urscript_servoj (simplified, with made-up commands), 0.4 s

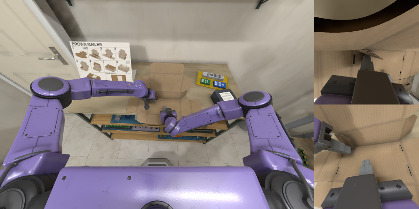R joints 83 29 54 118 -154 -88 148, 490 -53 874, 84 14 -52, 11 -99 -9, 0. L joints 94 25 59 90 -83 -41 73, 561 25 873, 27 -35 -90, -14 -93 33, 0. Torso joints 799. Base. Head 0 57. Camera 121 0 1501, 54 0 -84, 0 -100 0
right: servoj([1.4406, 0.5046, 0.9473, 2.0601, -2.6864, -1.5443, 2.5897])
right: rq_move(255)
left: servoj([1.6472, 0.4387, 1.0327, 1.5724, -1.4415, -0.7143, 1.2725])
left: rq_move(255)
set_torso([0.799])
set_base([0.000, 0.000, 0.0000])
set_head([-0.0003, 1.0015])

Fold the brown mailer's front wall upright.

right: servoj([1.5896, 0.5934, 0.9535, 2.0776, -2.5394, -1.2243, 2.4055])
right: rq_move(254)
left: servoj([1.6673, 0.4614, 1.0151, 1.6369, -1.4545, -0.7050, 1.3054])
set_base([0.000, 0.000, -0.0004])
set_head([0.0018, 0.9987])
